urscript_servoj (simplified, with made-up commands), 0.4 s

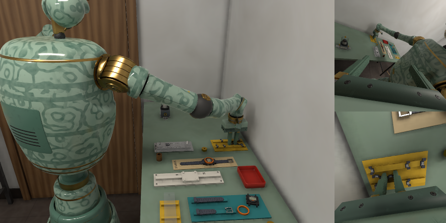R joints 50 51 -43 46 93 -92 -20, 482 -565 817, 0 0 -100, -55 84 0, 18. L joints 36 64 -7 118 -68 94 -55, 350 212 1220, -12 -95 -30, -92 -1 39, 110. Torso joints 360. Base. Camera -622 -736 1499, 82 38 -43, 43 -90 0
right: servoj([0.8650, 0.8964, -0.7518, 0.8060, 1.6147, -1.5982, -0.3474])
right: rq_move(213)
left: servoj([0.6360, 1.1119, -0.1259, 2.0528, -1.1867, 1.6485, -0.9581])
left: rq_move(0)
set_torso([0.360])
set_base([0.000, 0.000, 0.0000])

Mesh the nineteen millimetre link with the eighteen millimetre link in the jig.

right: servoj([0.8641, 0.9211, -0.7478, 0.8526, 1.6345, -1.6315, -0.3168])
right: rq_move(219)
left: servoj([0.6347, 1.1124, -0.1247, 2.0535, -1.1862, 1.6481, -0.9582])
